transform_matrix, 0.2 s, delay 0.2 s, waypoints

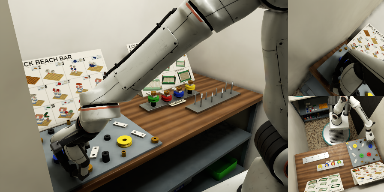R 401 431 847, -1 0 -100, 91 41 -1, 6, tips 24 45 154, 25 84 157, 9 62 92, -14 58 82, -31 59 74. Base. Camera -155 471 1330, 81 -41 -41, -45 -89 -1
matrix: -0.412 0.911 -0.010 0.401 0.911 0.412 -0.003 0.431 0.001 -0.010 -1.000 0.847; gripper: 0.006; thumb: 0.024 0.045 0.154; index: 0.025 0.084 0.157; middle: 0.009 0.062 0.092; ring: -0.014 0.058 0.082; little: -0.031 0.059 0.074
base: 0.000 0.000 0.000

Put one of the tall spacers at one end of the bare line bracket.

matrix: -0.309 0.951 -0.013 0.414 0.951 0.309 0.000 0.390 0.004 -0.012 -1.000 0.907; gripper: 0.000; thumb: 0.024 0.051 0.152; index: 0.026 0.077 0.153; middle: 0.009 0.064 0.090; ring: -0.014 0.060 0.080; little: -0.030 0.059 0.073
